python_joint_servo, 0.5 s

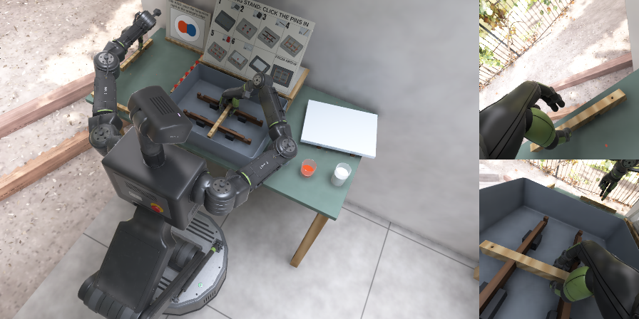R joints 78 20 -66 70 111 -84 -34, 481 -7 832, -32 5 -95, 2 100 5, 12, tips 15 33 124, 24 60 125, 6 60 125, -10 43 56, -22 42 51. L joints 102 40 -108 40 63 -89 88, 602 552 861, 0 5 -100, -1 -100 -5, 38, tips 15 -20 124, 24 -73 126, 6 -74 125, -10 -40 66, -21 -39 60. Torso joints 237. Base. Camera -415 -462 2002, 51 21 -84, 46 -89 6
right.servo_j([1.364, 0.355, -1.151, 1.226, 1.941, -1.473, -0.599])
right.gripper.move(0.012)
right.move_thumb(0.015, 0.033, 0.124)
right.move_index(0.024, 0.060, 0.125)
right.move_middle(0.006, 0.060, 0.125)
right.move_ring(-0.010, 0.043, 0.056)
right.move_little(-0.022, 0.042, 0.051)
left.servo_j([1.785, 0.697, -1.883, 0.693, 1.108, -1.556, 1.528])
left.gripper.move(0.038)
left.move_thumb(0.015, -0.020, 0.124)
left.move_index(0.024, -0.073, 0.126)
left.move_middle(0.006, -0.074, 0.125)
left.move_ring(-0.010, -0.040, 0.066)
left.move_little(-0.021, -0.039, 0.060)
torso.move(0.237)
base.move(0.000, 0.000, 0.000)

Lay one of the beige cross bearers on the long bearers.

right.servo_j([1.357, 0.350, -1.153, 1.217, 1.937, -1.469, -0.606])
right.gripper.move(0.000)
right.move_thumb(0.015, 0.043, 0.121)
right.move_index(0.023, 0.054, 0.123)
right.move_middle(0.006, 0.056, 0.124)
right.move_little(-0.021, 0.041, 0.051)
left.servo_j([1.783, 0.695, -1.883, 0.689, 1.109, -1.555, 1.527])
left.move_little(-0.021, -0.039, 0.059)
